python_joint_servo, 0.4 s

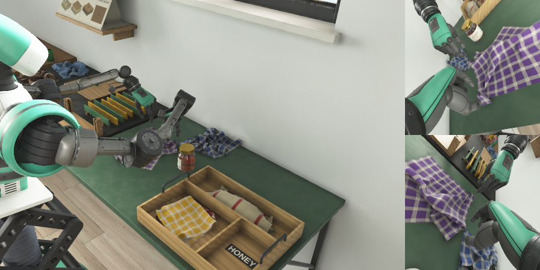R joints 71 14 -52 54 77 -69 -62, 646 -35 90, 18 -3 -98, 11 99 -1, 21, tips 15 22 124, 15 72 126, 7 43 74, -10 40 66, -21 39 59. L joints 64 24 -41 60 76 -75 -67, 640 139 84, 17 2 -99, -15 99 0, 20, tips 15 -22 124, 15 -72 126, 6 -43 74, -10 -40 66, -22 -39 59. Torso joints 238. Base. Camera -244 -1034 888, 62 58 -52, 70 -71 5
right.servo_j([1.242, 0.244, -0.903, 0.937, 1.337, -1.211, -1.086])
right.gripper.move(0.021)
right.move_thumb(0.015, 0.022, 0.124)
right.move_index(0.015, 0.072, 0.126)
right.move_middle(0.007, 0.043, 0.074)
right.move_ring(-0.010, 0.040, 0.066)
right.move_little(-0.021, 0.039, 0.059)
left.servo_j([1.119, 0.424, -0.715, 1.051, 1.327, -1.307, -1.174])
left.gripper.move(0.020)
left.move_thumb(0.015, -0.022, 0.124)
left.move_index(0.015, -0.072, 0.126)
left.move_middle(0.006, -0.043, 0.074)
left.move_ring(-0.010, -0.040, 0.066)
left.move_little(-0.022, -0.039, 0.059)
torso.move(0.238)
base.move(0.000, 0.000, 0.000)

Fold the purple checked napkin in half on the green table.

right.servo_j([1.187, 0.338, -0.878, 1.128, 1.430, -1.380, -1.127])
right.move_thumb(0.015, 0.021, 0.124)
right.move_index(0.015, 0.071, 0.126)
right.move_ring(-0.010, 0.041, 0.065)
left.servo_j([1.020, 0.555, -0.714, 1.334, 1.417, -1.408, -1.086])
left.move_index(0.015, -0.071, 0.125)
left.move_ring(-0.010, -0.040, 0.065)
left.move_little(-0.021, -0.039, 0.060)
